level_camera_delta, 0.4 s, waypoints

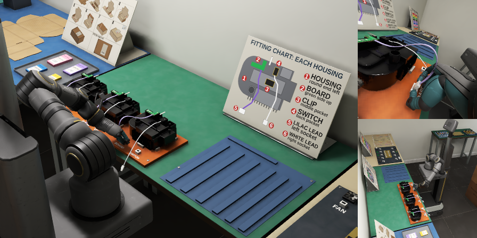R -201 1058 1485, 35 90 27, 69 -5 -72, 13, tips 15 21 91, 14 57 91, 5 37 60. Base. Camera 1079, -1 55 84, 100 1 0

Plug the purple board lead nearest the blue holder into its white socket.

R498495498500500500499t500500500i500500500m500500502 B500500500
